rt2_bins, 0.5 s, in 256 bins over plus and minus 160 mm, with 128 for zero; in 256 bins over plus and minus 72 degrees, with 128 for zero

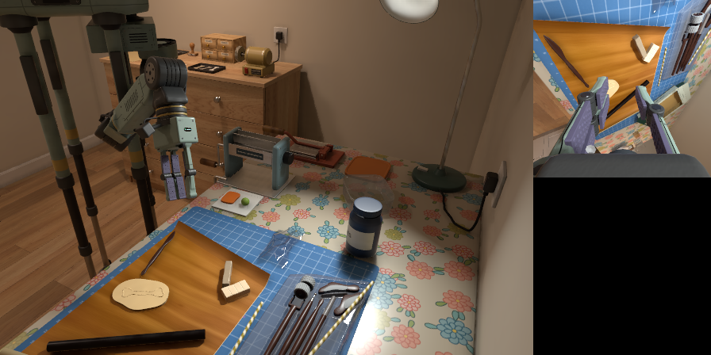R 222 -703 170, 0 -51 -86, 60 -69 41, 37. Camera 192 -1396 582, 26 83 -49, 96 -29 1

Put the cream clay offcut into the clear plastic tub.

0 66 96 81 143 112 76 205
